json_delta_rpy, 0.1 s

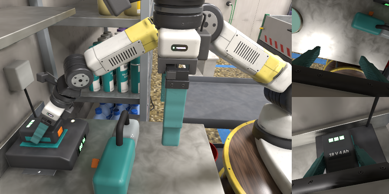R 888 -50 92, 57 0 -82, 0 -100 0, 72. L 507 175 336, 0 0 -100, 0 -100 0, 110. Camera 536 468 537, 3 -86 -50, -100 -5 2

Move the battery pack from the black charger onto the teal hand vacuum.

{"right": {"position": {"x": 0.2, "y": 0.0, "z": 5.9}, "grip": 0.56}, "left": {"position": {"x": 0.1, "y": -0.7, "z": 0.0}}}
